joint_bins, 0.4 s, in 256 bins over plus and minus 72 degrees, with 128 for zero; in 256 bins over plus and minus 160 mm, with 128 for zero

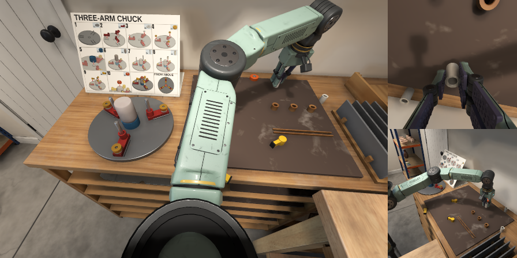R joints 8 107 95 57 85 91 109, 799 -385 934, 21 2 -98, -12 99 -1, 20. Torso joints 613. Camera 232 -5 1337, 63 -4 -78, -6 -100 0

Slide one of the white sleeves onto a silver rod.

97 134 120 169 123 127 114 25 128
